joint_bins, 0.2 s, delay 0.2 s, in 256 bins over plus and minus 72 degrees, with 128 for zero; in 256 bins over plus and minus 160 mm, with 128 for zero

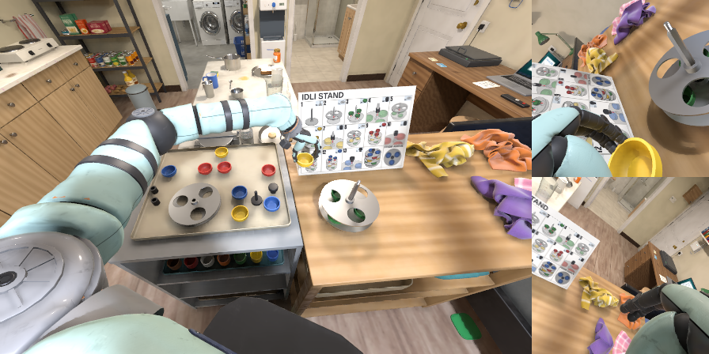R joints 15 138 13 92 156 -85 41, 393 -367 530, 0 0 -100, 100 0 0, 81, tips 13 -10 103, 18 89 104, 3 89 105. L joints 77 47 -71 79 105 -57 8, 580 96 144, -1 1 -100, -60 80 1, 49, tips 12 -9 104, 20 -71 106, 5 -71 105. Torso joints 310. Base. Head 22 45. Camera 100 30 578, 61 26 -74, 37 -93 -2

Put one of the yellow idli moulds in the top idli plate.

128 128 128 128 128 128 128 255 128 128 128 128 128 128 128 128 128 131 113 130 114 133 124 118 108 128 128 128 128 128 128 128 128 128 128 128 128 128 128 128
